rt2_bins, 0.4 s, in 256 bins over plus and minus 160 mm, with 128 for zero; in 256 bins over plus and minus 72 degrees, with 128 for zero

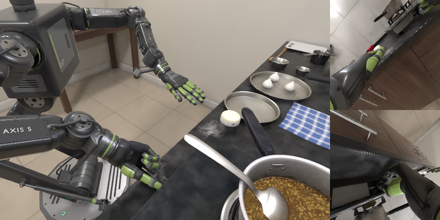R 411 -461 47, 76 -63 -15, 32 57 -75, 3, tips 17 41 122, 24 59 125, 7 58 124, -10 43 56, -22 42 51. L 516 -99 7, 30 -30 -91, -54 73 -42, 28, tips 55 -104 75, 27 -141 101, 5 -153 102, -17 -145 97, -39 -121 88. Camera 393 -713 458, 8 79 -61, 100 -9 1

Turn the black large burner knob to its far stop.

0 129 128 128 87 169 136 255 128 128 128 128 128 128 128 128 128 128 128 128 128 128 128 128 128 128 128 128 128 180 128 128 128 128 128 128 128 128 128 128 128 128 128 128 128
